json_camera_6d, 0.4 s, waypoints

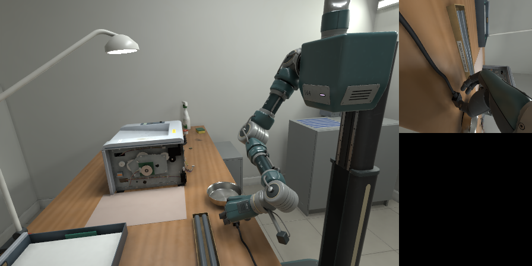R 121 302 728, -3 52 85, -99 10 -10, 23, tips 15 28 124, 24 66 126, 6 65 125, -10 40 66, -21 39 59. Camera 530, -5 -96 -28
{"arm": {"position": [0.121, 0.302, 0.728], "rotation": [0.133, 0.849, -0.511, -0.991, 0.097, -0.095], "gripper": 0.023, "thumb": [0.015, 0.028, 0.124], "index": [0.024, 0.066, 0.126], "middle": [0.006, 0.065, 0.125], "ring": [-0.010, 0.040, 0.066], "little": [-0.021, 0.039, 0.059]}}

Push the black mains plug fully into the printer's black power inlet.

{"arm": {"position": [0.122, 0.307, 0.730], "rotation": [0.133, 0.849, -0.511, -0.991, 0.097, -0.095], "gripper": 0.023, "thumb": [0.015, 0.027, 0.124], "index": [0.024, 0.066, 0.125], "middle": [0.006, 0.065, 0.125], "ring": [-0.010, 0.040, 0.065], "little": [-0.021, 0.038, 0.060]}}
